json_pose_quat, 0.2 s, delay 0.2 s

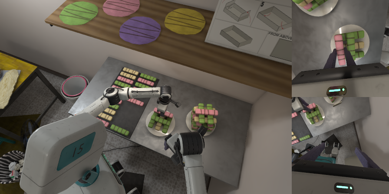R 384 -180 412, 0 0 -100, 0 -100 0, 128. L 588 133 86, 0 0 -100, -87 -49 0, 31. Base. Camera 212 -228 1175, 28 42 -86, 80 -60 -3
{"right": {"position": [0.384, -0.180, 0.412], "rotation": [0.002, -1.000, 0.000, 0.001], "gripper": 0.128}, "left": {"position": [0.588, 0.133, 0.086], "rotation": [0.000, -0.862, 0.506, -0.002], "gripper": 0.031}, "base": [0.000, 0.000, 0.000]}

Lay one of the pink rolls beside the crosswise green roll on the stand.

{"left": {"position": [0.588, 0.133, 0.063], "rotation": [0.001, -0.862, 0.506, -0.001], "gripper": 0.036}}
